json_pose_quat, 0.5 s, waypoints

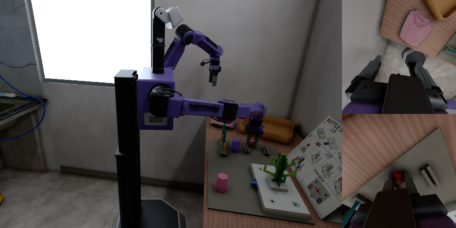R 601 3 26, 0 0 -100, 78 -62 0, 31. L 428 402 291, 0 0 -100, 0 -100 0, 94. Base. Camera 71 -1102 639, 4 93 -37, 100 -3 3
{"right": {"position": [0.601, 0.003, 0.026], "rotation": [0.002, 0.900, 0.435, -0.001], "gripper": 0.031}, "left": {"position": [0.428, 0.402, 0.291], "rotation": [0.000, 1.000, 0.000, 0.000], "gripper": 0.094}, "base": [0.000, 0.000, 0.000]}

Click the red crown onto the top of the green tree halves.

{"right": {"position": [0.601, 0.001, 0.049], "rotation": [0.002, 0.899, 0.438, -0.001], "gripper": 0.021}}
